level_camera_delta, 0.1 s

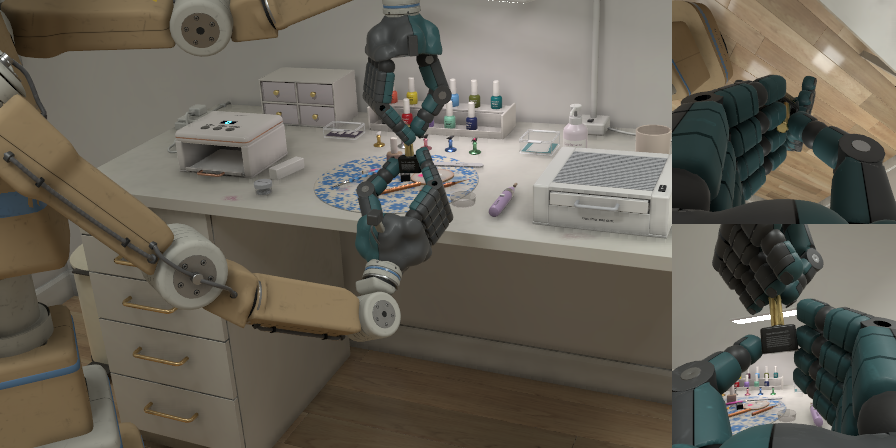R 82 549 1452, 34 -60 73, 92 5 -39, 33, tips 0 -36 180, 43 23 183, 14 23 183, -14 23 183, -43 23 183. L 78 466 1465, -1 100 -8, 99 2 16, 0, tips 0 18 179, 43 -8 182, 14 -8 182, -14 -8 182, -43 -8 182. Camera 719, -3 40 92, 100 9 0

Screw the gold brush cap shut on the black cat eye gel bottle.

R500500500500500500502t500499500i500502500m500502500r500502500l500502500 L501499500500501500499t500494498i500502499m500502499r500503499l500502499
